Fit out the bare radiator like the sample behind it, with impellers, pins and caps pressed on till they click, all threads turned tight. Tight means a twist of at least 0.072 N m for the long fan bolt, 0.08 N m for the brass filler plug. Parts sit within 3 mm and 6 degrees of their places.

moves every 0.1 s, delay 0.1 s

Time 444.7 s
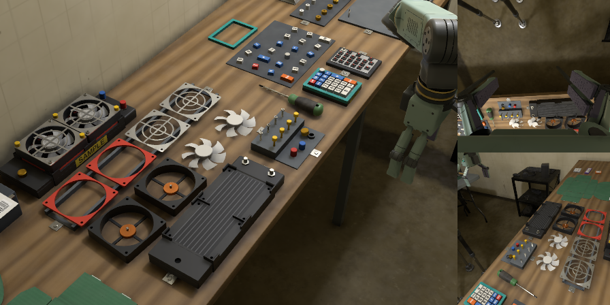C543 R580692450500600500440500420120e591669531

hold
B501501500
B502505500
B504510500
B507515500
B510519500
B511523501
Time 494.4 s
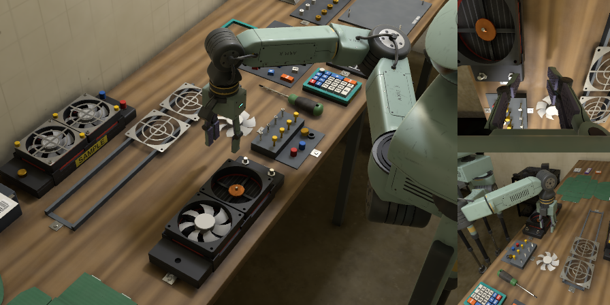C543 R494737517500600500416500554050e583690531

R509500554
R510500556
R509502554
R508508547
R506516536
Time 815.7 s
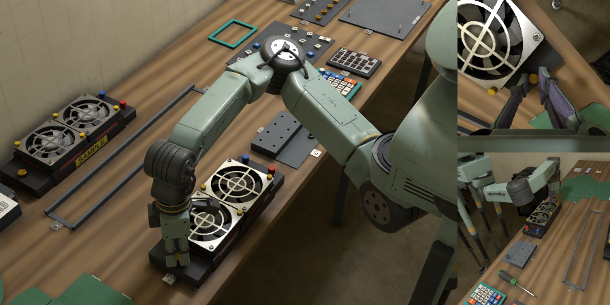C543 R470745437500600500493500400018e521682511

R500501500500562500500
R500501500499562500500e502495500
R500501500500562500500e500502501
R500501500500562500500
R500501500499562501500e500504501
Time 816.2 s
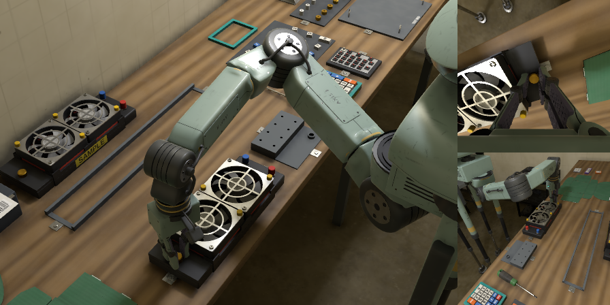C543 R470745437500600500408500462018e522681511

R500501500500562501500
R499501500500561500500e499503501
R499501500500562500500e500502501
R499501500500563501500e500502501
R500501501500561501500e500502501
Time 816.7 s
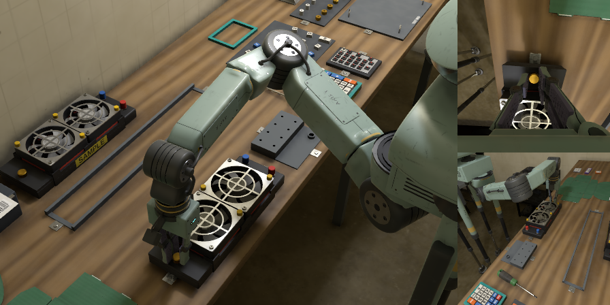C543 R470745437501600500425500566018e522681511

R500501501500562500500e501498500
R500501501500563500500e500502501
R500501501500562500500
R500501501500561500500e499503500
R500501501500563500500e500501500
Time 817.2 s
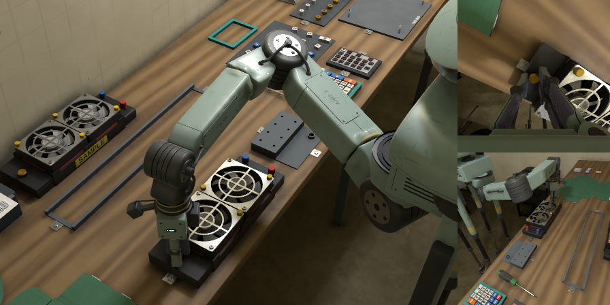C543 R470745437500600500526500597018e522681511

R500501501500562500500e499504501
R500501501500562500500e500501500
R500501501500562500500
R500501501500562500500
R500501501500558500500e505482495
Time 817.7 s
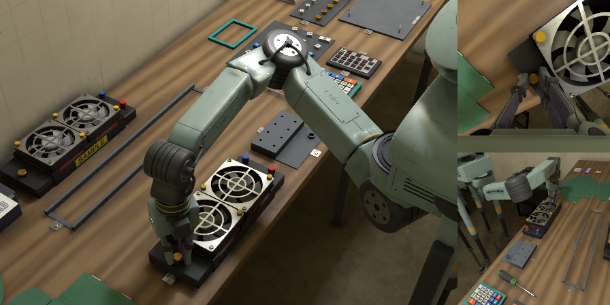C543 R470745437500600500598500519018e523678510

R501501501500537500500
R501501501500515500500
hold
hold
R500501500500499500510
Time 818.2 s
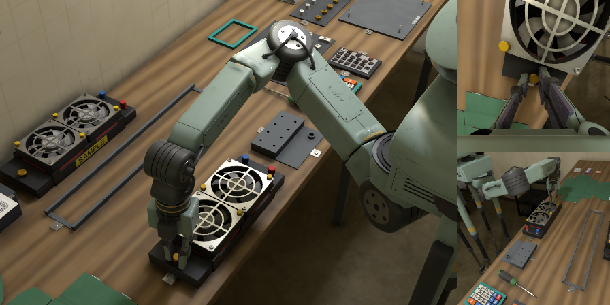C543 R470745437500600500597500474018e524675509

R500501500500499500507
hold
hold
R500499500500496500500
R500499500500475500500
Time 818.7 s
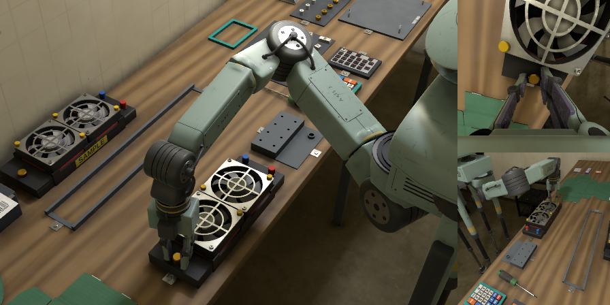C543 R470746437500600500597500475025e524675509

R500499500500452500500
R500500500500440500500
R500500500501438500500e493522504
R500500500501438500500
R499500500500439500500
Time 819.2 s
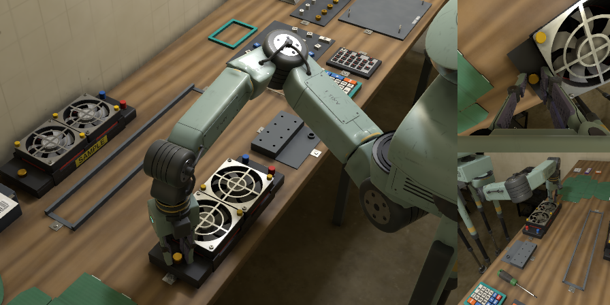C543 R470745437500600500580500560025e521685512

R500500500500438500500
R500500500500438500500
R500501500500438500500
R500500500500439500500e495518501
R500500500500439500500
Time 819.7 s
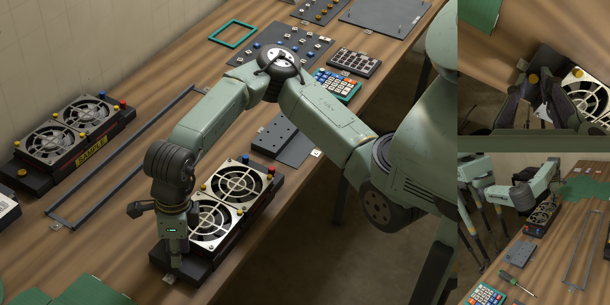C543 R470745437500600500481500598025e519694513

R500500500500438500500
R500501500500438500500
R500500500501438500500e500498500
R500500500500437500500
R500500500500439500500
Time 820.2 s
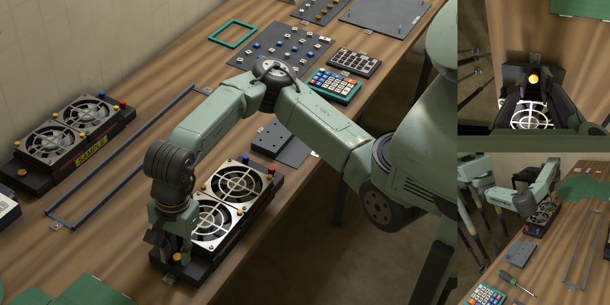C543 R470745437500600500403500526025e517697513

R500501500500438500500e501497500
R500500500500439500500e502492500
R500499500500438500500
R500500500500439500500e499507501
R500500500500438500500e501496500
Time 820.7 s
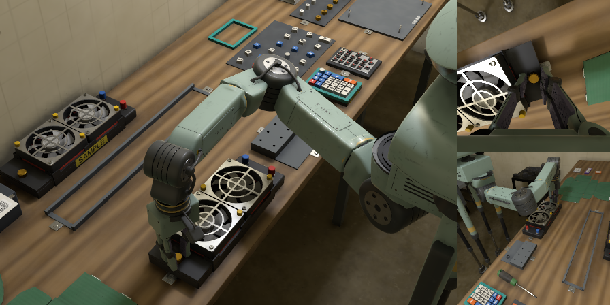C543 R470745437500600500435500424025e517699513

R500500500500442500484
R500500500500464500500
R500501500500485500500
R500500500
hold
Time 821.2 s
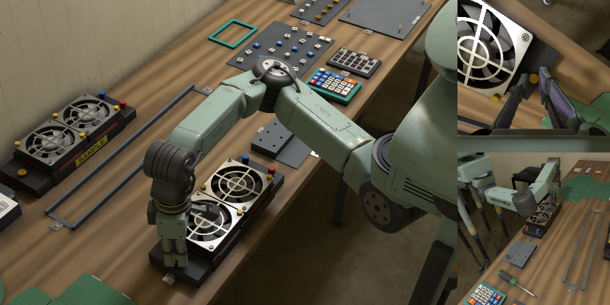C543 R470745437500600500496500400019e517698513

hold
hold
hold
R500500500500504500500
R500500500500525500500
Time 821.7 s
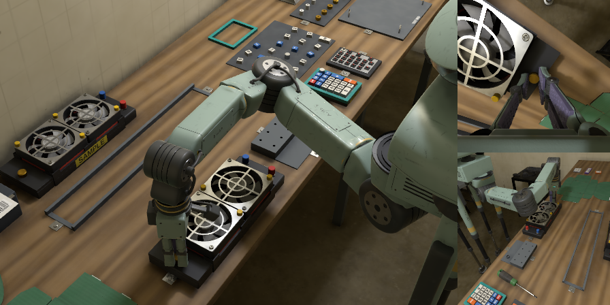C543 R470745437500600500495500400018e517698513

R500500500500547500500
R500500500500559500500
R500500500500561500500
R500500500500561500500
R500500500500562500500
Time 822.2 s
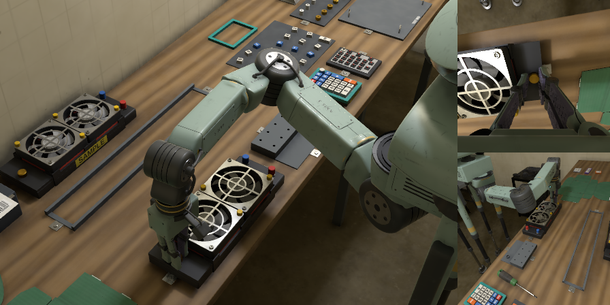C543 R470745437500600500419500441018e519691512

R499500500500562500500
R499500500500561500500
R499500500500562500500
R499500500500563500500e504484497
R499500500500561500500e501496499
